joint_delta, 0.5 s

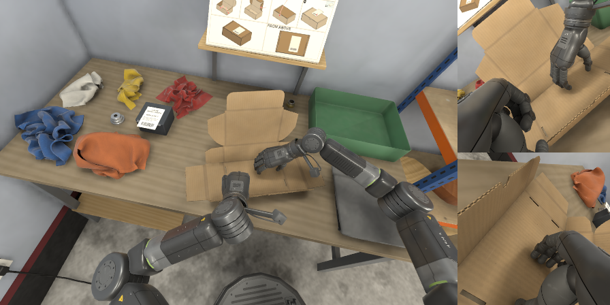R joints 77 26 -68 75 91 -67 -52, 576 -49 18, 13 0 -99, 0 100 0, 63, tips 15 8 124, 21 86 125, 4 85 125, -12 86 122, -28 88 109. L joints 63 40 -50 134 38 -92 58, 457 96 125, 18 -13 -97, -95 23 -21, 10, tips 17 -14 112, 20 -35 82, 6 -43 83, -10 -39 70, -21 -38 61. Torso joints 196. Base. Camera 211 214 734, 54 -14 -83, -16 -99 6

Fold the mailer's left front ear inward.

R499497491498493494500499t500500500i503497501m500500500r500500500l500500500 L501500500499501499500586t499527511i501429542m498437543r497437552l495439544 B500500500
